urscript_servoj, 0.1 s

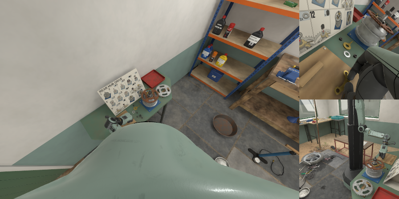R joints -42 1 84 -37 -85 91, 462 184 19, 0 0 -100, 70 -71 0, 1, tips 22 41 129, 24 68 131, 8 54 76, -14 51 68. Torso joints 807. Base. Head -3 58. Camera 99 -3 973, 53 -3 -85, -5 -100 0
servoj([-0.7413, 0.0247, 1.4598, -0.6482, -1.4854, 1.5923])
rq_move(253)
set_thumb([0.022, 0.041, 0.129])
set_index([0.024, 0.068, 0.131])
set_middle([0.008, 0.054, 0.076])
set_ring([-0.014, 0.051, 0.068])
set_torso([0.807])
set_base([0.000, 0.000, 0.0000])
set_head([-0.0547, 1.0132])

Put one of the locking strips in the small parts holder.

servoj([-0.7401, 0.0267, 1.4451, -0.6471, -1.4730, 1.6007])
rq_move(254)
set_thumb([0.022, 0.049, 0.126])
set_index([0.026, 0.062, 0.128])
set_ring([-0.014, 0.050, 0.069])
set_base([0.000, 0.000, 0.0003])
